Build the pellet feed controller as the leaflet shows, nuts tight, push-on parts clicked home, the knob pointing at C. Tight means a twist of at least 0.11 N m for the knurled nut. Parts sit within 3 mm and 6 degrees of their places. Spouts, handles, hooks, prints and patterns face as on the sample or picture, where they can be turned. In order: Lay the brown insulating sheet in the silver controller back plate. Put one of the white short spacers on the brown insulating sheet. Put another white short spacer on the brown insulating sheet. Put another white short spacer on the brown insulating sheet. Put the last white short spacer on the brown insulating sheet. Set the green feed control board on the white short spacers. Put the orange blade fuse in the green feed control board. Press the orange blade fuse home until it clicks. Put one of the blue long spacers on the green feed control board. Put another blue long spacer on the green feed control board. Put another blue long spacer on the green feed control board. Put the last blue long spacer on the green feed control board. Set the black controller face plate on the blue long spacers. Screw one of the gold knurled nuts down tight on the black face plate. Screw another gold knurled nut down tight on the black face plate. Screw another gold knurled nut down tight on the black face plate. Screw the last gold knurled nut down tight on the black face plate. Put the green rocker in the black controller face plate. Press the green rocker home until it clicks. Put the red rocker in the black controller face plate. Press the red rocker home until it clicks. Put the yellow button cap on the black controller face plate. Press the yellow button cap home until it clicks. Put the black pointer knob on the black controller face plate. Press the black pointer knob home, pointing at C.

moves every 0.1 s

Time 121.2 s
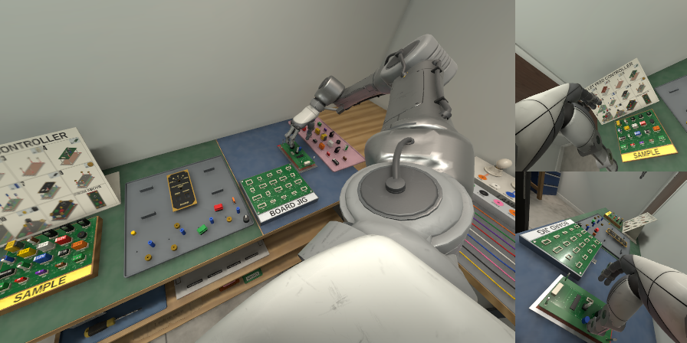C549 R547633411499600499409499458076t511505634i526597636m507597636r489544572e587539355 L351554274500600500563500423104t509510633i525388635m506387635r489387631e354552181 E461548

hold
Rt500499500i499502500m500495499
Rt499495500i496507500m498480491
Rt498489500i493512500m498457471
Rt498487499i493513499m500457455
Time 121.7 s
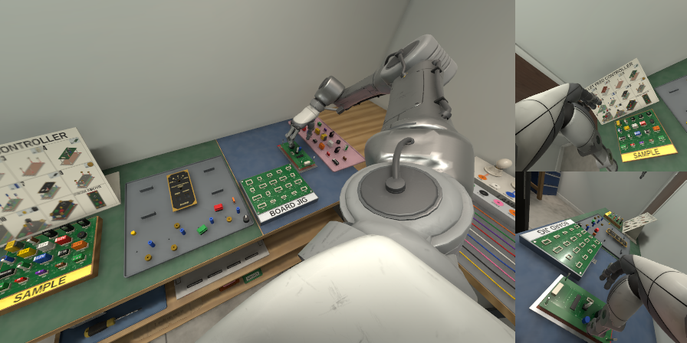C549 R547633411499600499409499458074t510499634i522604636m508574625r489544572e587539355 L351553274500600500563500423104t509510633i525388635m506387635r489387631e354552181 E461548

Rm498472459
Rm499489476
Ri497503499
Rt500499500m501500494
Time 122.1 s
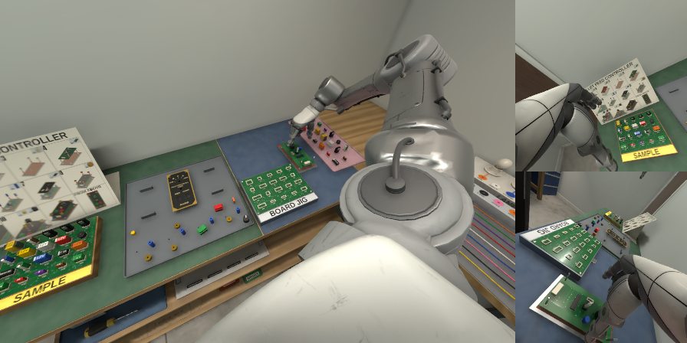C549 R547633411499600499409499458072t509491633i517611635m506547586r489544572e587539355 L351553274500600500563500423104t509510633i525388635m506387635r489387631e354552181 E461548

R498499497500501500500t500502500i499498500
R490499490500506500500t501506501i500494501
R481498481500512500500t502510501i500491501e510484492
R474497473500517501500t502510500i500490500
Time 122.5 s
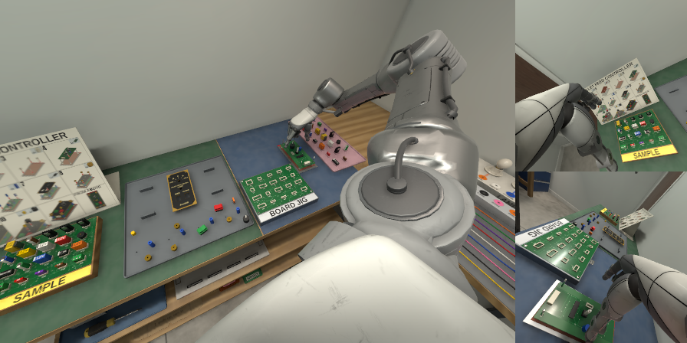C549 R543634407500600499406499466065t509495634i516605635m507547581r489544572e589536352 L351554274500600500563500423104t509510633i525388635m506387635r489387631e354552180 E461548

R469497469500520501500t501506500i500490500
R467498467500522501500i500490500
R466498467500522501500t501502498i500490500
R466499467500522501500t501506500i500489500
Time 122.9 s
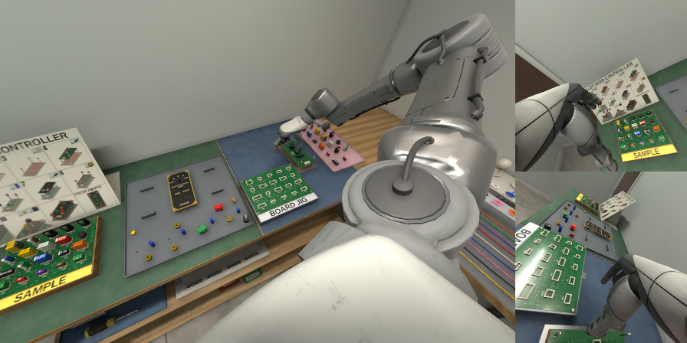C549 R529633395499600499400499497052t511502634i516593635m507547581r489544572e597530347 L351554274500600500563500423104t509510633i525388635m506387635r489387631e354552181 E461548

R466499468501522501500t502509500i500489500
R466499468501522501500t502510500i500489500
R466498467500522501500t502511500i500489500
R466498467500521501500t502510500i500495500
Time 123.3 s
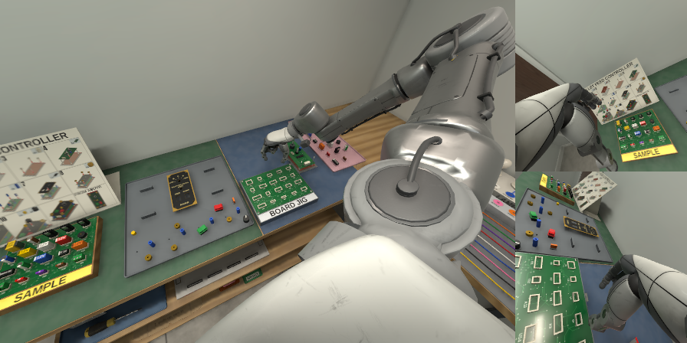C549 R514634381498600500405498530033t512513634i517579636m507547581r489544572e598527345 L351554274500600500563500423104t509510633i525388635m506387635r489387631e354552181 E461548

R466498468501521500500t502509500i500495500e486501511
R466499468501522500500t501508500i499496500e485510514
R468500467500522500500t501508500e481517517
R468500468501522500500t499500500i500497499e472519522
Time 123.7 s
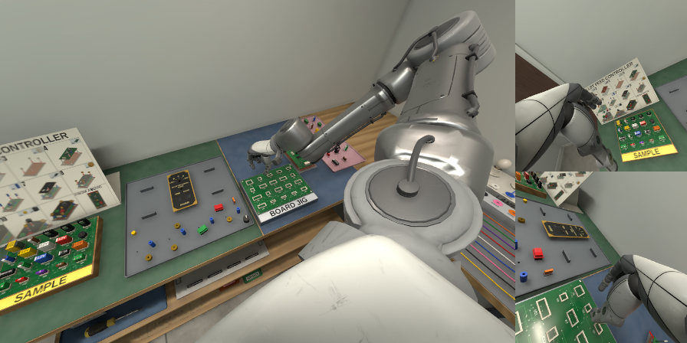C549 R500633368498600501419498559020t514524634i516574636m507547580r489544572e592531350 L351554274500600500563500423104t509510633i525388635m506387635r489387631e355552181 E461548

R467500468501521500500t500505499i501491498m500500498r500500498e460520526
R466499468501521500500t500501500i500499500m500500499r500499500e450521528
R466500469501521500500t501504500m500500501e441524527
R469507472501520500500t500499501i500502501m500500501r500500501e437527524
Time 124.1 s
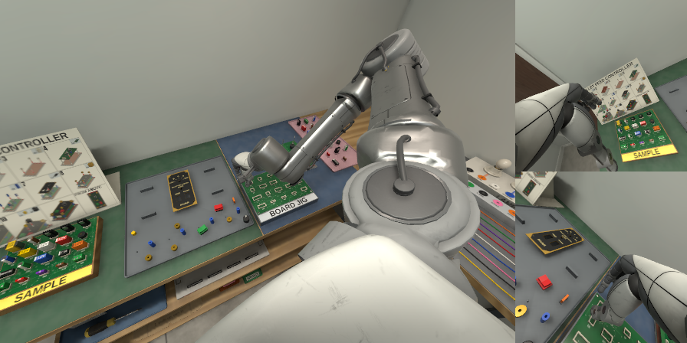C549 R485634354498600502442498581016t515526634i516571635m507547579r489543571e573540361 L351554274500600500563500423104t509510633i525388635m506387635r489387631e355552181 E461548

R474515475501517500500t500505499i501495499m500500499r500501499e439529519
R484519484501511500500t500501500i500501500m499500500r500501500
R493520492501505499500t500502500m500500501
R499513497m500500501
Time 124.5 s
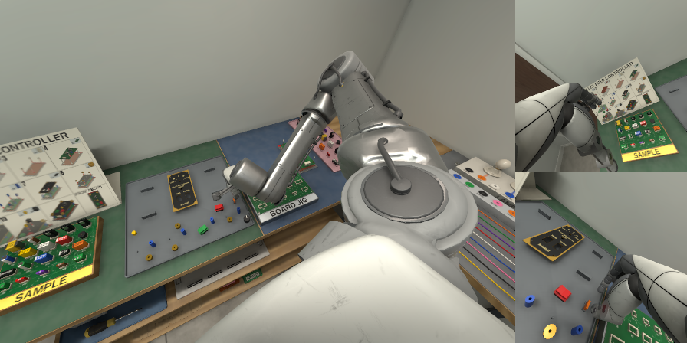C549 R478641347499600503457497590014t515529634i517571635m506547580r489544571e555551366 L351554274500600500563500423104t509510633i525388635m506387635r489387631e355552181 E461548

R501505499500500500500
hold
hold
hold
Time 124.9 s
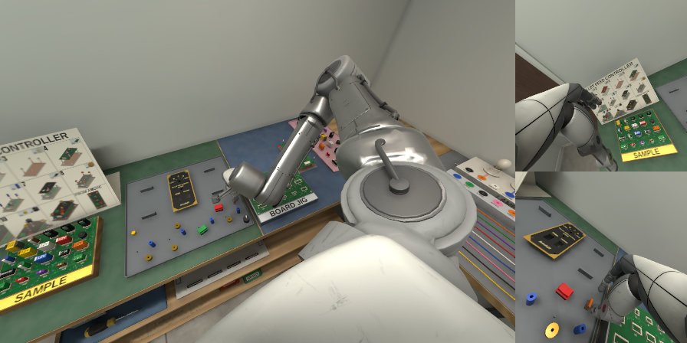C549 R478643347499600503458497590015t515529634i517572635m507547580r489544571e554552366 L351554274500600500563500423104t509510633i525388635m506387635r489387631e355552181 E461548

hold
hold
R502500501
hold
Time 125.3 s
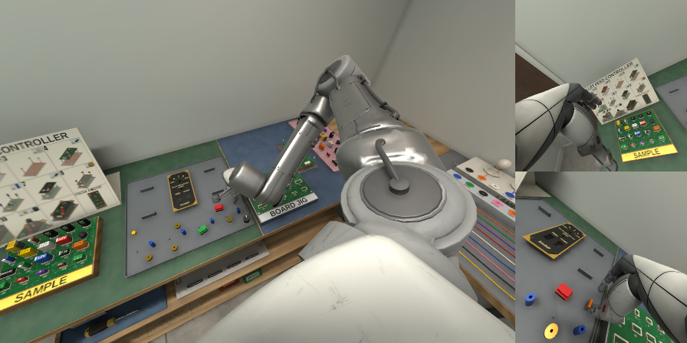C549 R478643347499600503458497590015t515529634i517572635m507547580r489544571e555552366 L351554274500600500563500423104t509510633i525388635m506387635r489387631e355552181 E461548

hold
hold
R501508499500501500500
R501516499500503500500
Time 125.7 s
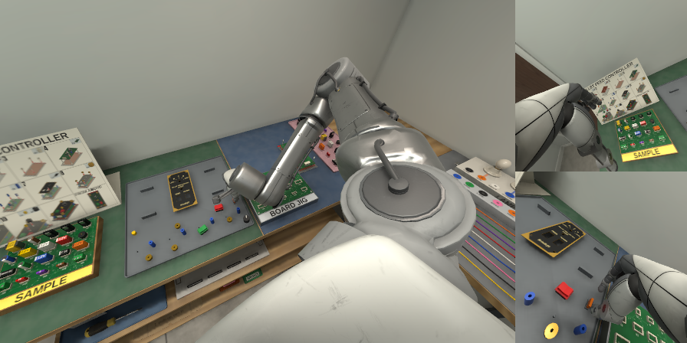C549 R478645347499600503459497591015t515529634i517572635m507547580r489544571e554553366 L351554274500600500563500423104t509510633i525388635m506387635r489387631e355552181 E461548

R501517499
R501514499
R501510499e495506500
R502508499e496504500
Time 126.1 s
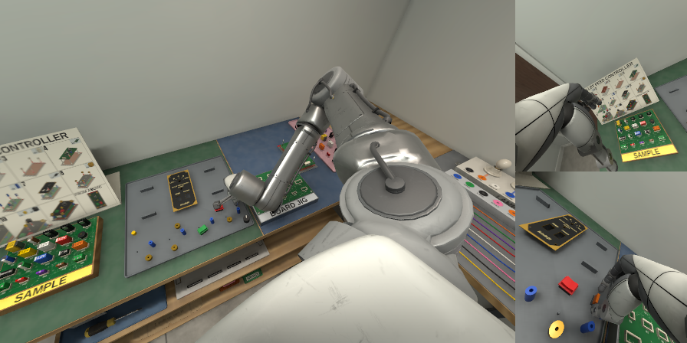C549 R478651347499600503460497592015t515529634i517572635m507547580r489544571e552558366 L351554274500600500563500423104t509510633i525388635m506387635r489387631e355552181 E461548

R501504500
hold
hold
R501499499
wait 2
Rt501504500i500497500
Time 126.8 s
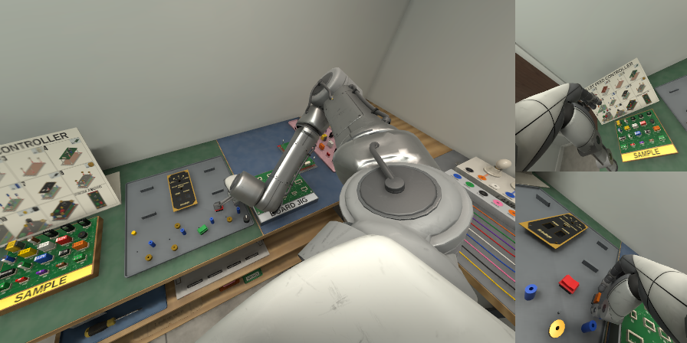C549 R478652347499600503460497592015t515529634i517572635m507547580r489544571e552559366 L351554274500600500563500423104t509510633i525388635m506387635r489387631e355552181 E461548

Rt501505500i500496500
Rt501505500i500495500
Rt501504500i500495500
Rt501503500i500495500
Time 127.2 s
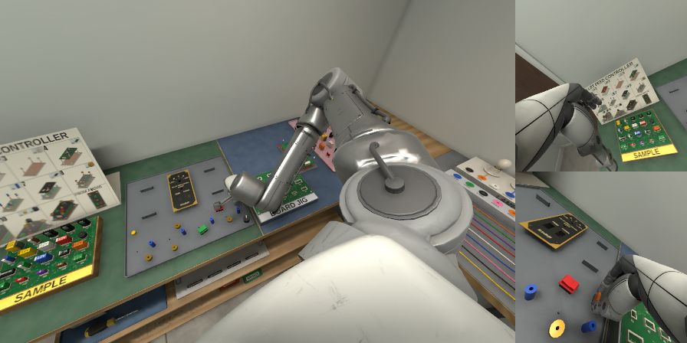C549 R478652347499600503460497592007t516534634i517567636m507547580r489544571e552559366 L351554274500600500563500423104t509510633i525388635m506387635r489387631e355552181 E461548

Rt500504500i500495500
Rt500503499i500496499
Rt500507497i501493497m500500497r500500497
Rt501511496i502489496
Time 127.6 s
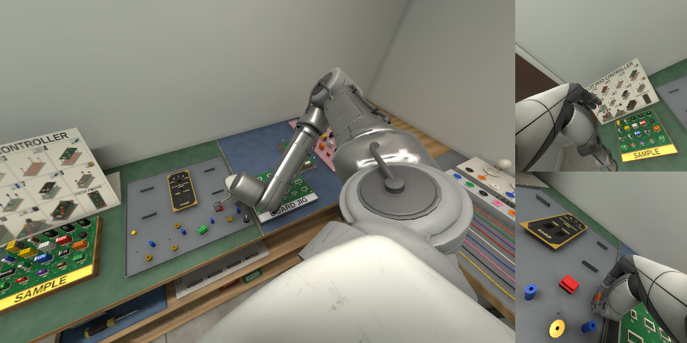C549 R478652347499600503460497592006t516534634i517565635m507547579r489544570e552559366 L351554274500600500563500423104t509510633i525388635m506387635r489387631e355552181 E461548

Rt501511497m500500496r500500497
Rt501511497m500500497r500500497
Rt501511497m500500497r500500497
Rt500511497m500500497r500500497
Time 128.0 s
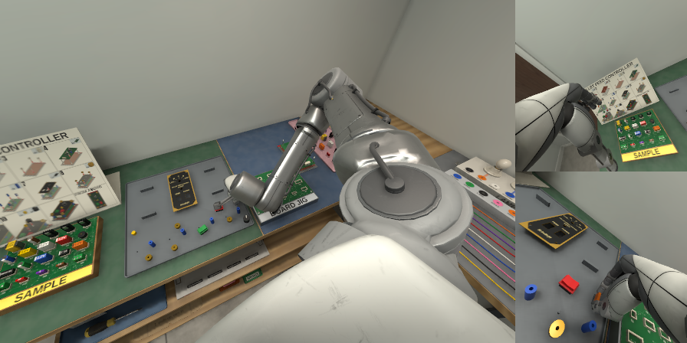C549 R478652347499600503460497592005t516535634i517565635m507547575r489544566e552559366 L351554274500600500563500423104t509510633i525388635m506387635r489387631e355552181 E461548

Rt500511497m500500497r500500497
Rt500511497m500500497r500501497
R501497500t500511497m500500497r500501497
R501492500t500511497m500500497r500501497
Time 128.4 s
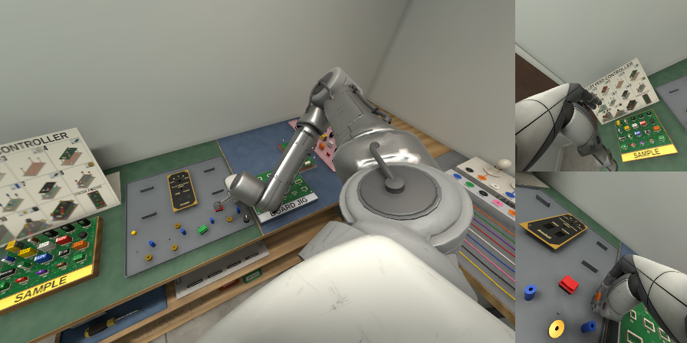C549 R478651347499600503460497592005t516535634i517565635m507547571r489545563e552558366 L351554274500600500563500423104t509510633i525388635m506387635r489387631e355552181 E461548

R501486499t500511497m500500497
R501480499t500510497m500501497r500501498
R503472501t500510497e507477501
R506463505t500510497r500501499e512468500
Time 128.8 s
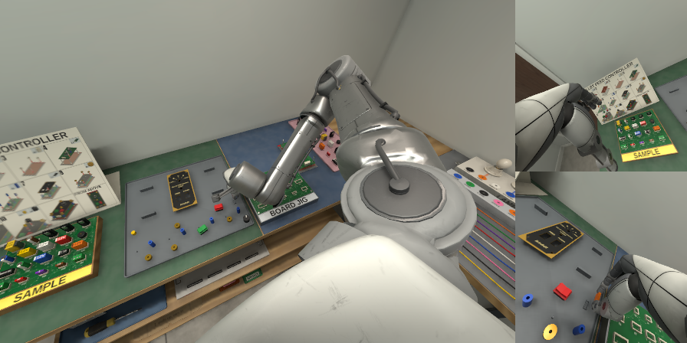C549 R479640348499600503460497592005t516535634i517565635m507548568r489546560e555552366 L351553274500600500563500423104t509510633i525388635m506387635r489387631e355552181 E461548

R514465512t500510497
R525476523t500510497
R533488531t500510497
R537495536t500510497e547481482
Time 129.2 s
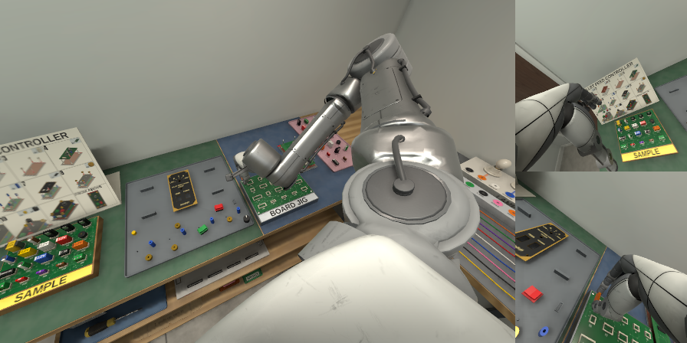C549 R489632359499600503460497592005t516535634i517565635m507548568r489546560e571541362 L351554274500600500563500423104t509510633i525388635m506387635r489387631e355552181 E461548

R537499536t500510497e544483481
R537500536t500510497e541485480
R537499535500499501500t500510497e535484479
R537499534t500510497e529485480
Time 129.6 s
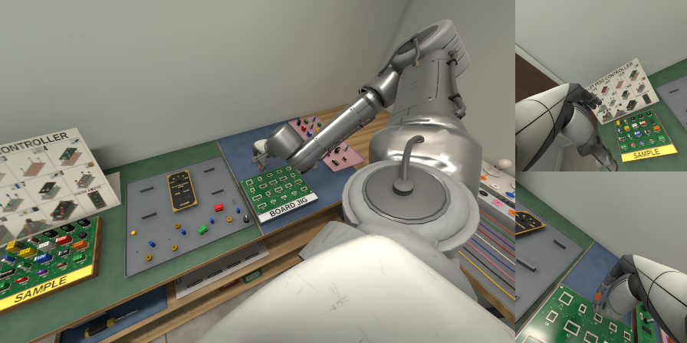C549 R505632374499600502459497591005t516535634i517565635m507548568r489546560e588533353 L351554274500600500563500423104t509510633i525388635m506387635r489387631e355552181 E461548

R537499534t500510497e526490481
R536499535t500510497
R536499536t500510497
R537499536t500510497
